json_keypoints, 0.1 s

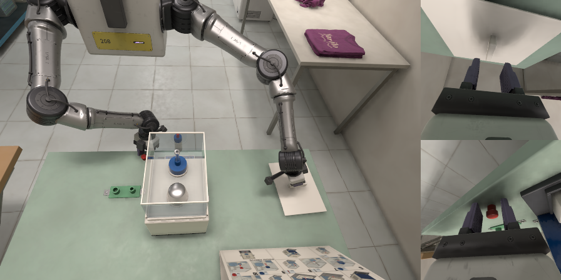R 362 55 21, 29 -17 -94, 50 87 0, 38. L 527 676 96, -4 47 -88, -100 -6 1, 42. Base. Camera 894 244 877, -58 10 -81, 6 99 8
{"right": {"points": [326.1, 74.7, 133.6, 346.9, 29.3, 20.7, 376.1, 80.0, 20.8]}, "left": {"points": [531.2, 619.2, 201.3, 496.1, 674.0, 95.8, 557.9, 677.9, 95.5]}, "base": [0.0, 0.0, 0.000]}

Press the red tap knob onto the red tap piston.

{"right": {"points": [325.9, 75.1, 133.7, 356.0, 45.3, 20.9, 366.9, 64.2, 20.9]}, "left": {"points": [531.1, 619.3, 201.3, 496.0, 674.1, 95.9, 557.8, 678.1, 95.5]}, "base": [0.0, 0.1, 0.000]}
